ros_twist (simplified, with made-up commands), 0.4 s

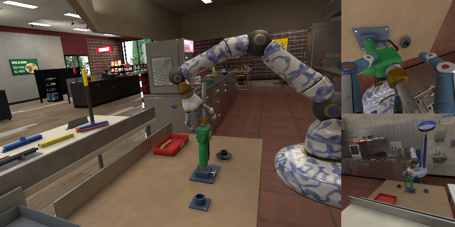R 536 -41 252, -26 -40 -88, -48 -74 47, 101, tips 0 -59 147, 51 29 147, -51 29 147. Base. Camera 280 871 527, 40 -89 -24, -92 -39 -8

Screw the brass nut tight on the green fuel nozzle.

twist: {linear: {x: 0.001, y: 0.007, z: 0.061}, angular: {x: 0.00, y: 0.00, z: 0.13}}
gripper: {position: 0.075}
thumb: {thumb_x: 0.000, thumb_y: 0.032, thumb_z: 0.000}
index: {index_x: -0.030, index_y: -0.020, index_z: 0.000}
middle: {middle_x: 0.030, middle_y: -0.018, middle_z: 0.000}
cmd_vel: {linear: {x: 0.000, y: 0.000}, angular: {z: 0.000}}
